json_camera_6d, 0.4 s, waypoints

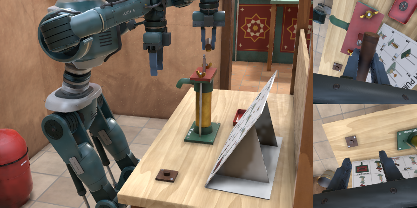R 1 -110 1229, 3 93 37, 27 -36 89, 53. L 186 -208 1409, 4 93 37, 99 2 -14, 22. Base. Camera 681, -3 -93 -37
{"right": {"position": [0.001, -0.110, 1.229], "rotation": [-0.962, -0.069, 0.265, 0.272, -0.362, 0.892], "gripper": 0.053}, "left": {"position": [0.186, -0.208, 1.409], "rotation": [0.134, -0.372, 0.918, 0.990, 0.016, -0.138], "gripper": 0.022}, "base": [0.000, 0.000, 0.000]}

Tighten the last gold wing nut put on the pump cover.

{"right": {"position": [0.002, -0.111, 1.230], "rotation": [-0.962, -0.069, 0.266, 0.272, -0.362, 0.892], "gripper": 0.053}, "left": {"position": [0.185, -0.202, 1.409], "rotation": [0.136, -0.369, 0.920, 0.990, 0.016, -0.140], "gripper": 0.010}, "base": [0.000, 0.000, 0.000]}
